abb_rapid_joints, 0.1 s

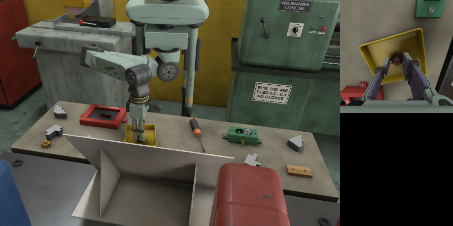R joints 72 105 -76 114 -71 96 -35, 642 -90 938, 0 0 -100, 98 -18 0, 32. Torso joints 616. Base. Camera 1521 4 1594, -84 2 -54, 0 100 3
MoveAbsJ [71.8,104.9,-76.4,113.9,-70.6,96.1,-34.7], vmax, fine, tool0;
g_MoveTo 31.9;
Set_torso [615.8];
Set_base [0.0,0.0,0.0];

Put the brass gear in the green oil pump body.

MoveAbsJ [71.9,106.9,-73.4,111.2,-67.9,98.6,-36.0], vmax, fine, tool0;
